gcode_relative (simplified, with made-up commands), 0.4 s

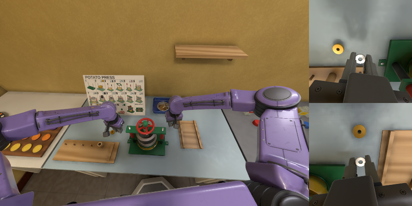R 465 -161 54, 0 0 -100, 5 -100 0, 21. L 455 186 61, 0 0 -100, -35 -94 0, 21. Base. Head -6 49. Camera 129 -8 669, 66 -7 -75, -11 -99 0

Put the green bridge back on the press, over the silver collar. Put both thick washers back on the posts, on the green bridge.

T1 G91 G1 X-18.0 Y3.8 Z84.2 A0.0 B0.0 C0.0 S0.0
T2 G91 G1 X-10.5 Y-7.5 Z94.2 A0.0 B0.0 C0.0 S0.4
